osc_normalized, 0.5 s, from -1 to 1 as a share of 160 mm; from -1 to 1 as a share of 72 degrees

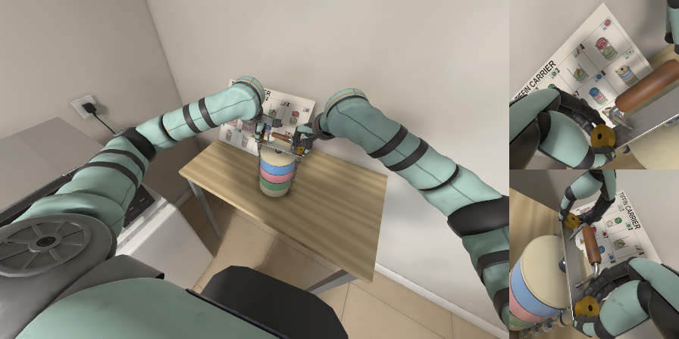R 497 30 235, 1 0 -100, 79 61 1, 22, tips 13 22 104, 20 56 105, 5 57 105. L 520 172 234, 0 1 -100, -100 -9 0, 21, tips 13 -22 104, 20 -56 105, 5 -55 104. Base. Head 20 47. Camera 85 27 592, 61 23 -75, 34 -94 -1

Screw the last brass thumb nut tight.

[0.005, 0.004, -0.002, 0.004, 0.004, -0.561, 0.84, 0.000, 0.000, 0.000, 0.002, -0.006, -0.003, 0.000, -0.009, -0.003, 0.000, 0.001, 0.003, -0.004, 0.006, -0.558, 0.84, -0.001, 0.002, 0.003, -0.001, 0.006, -0.002, 0.001, -0.001, 0.000, 0.000, 0.000, 0.000, 0.000, 0.000]
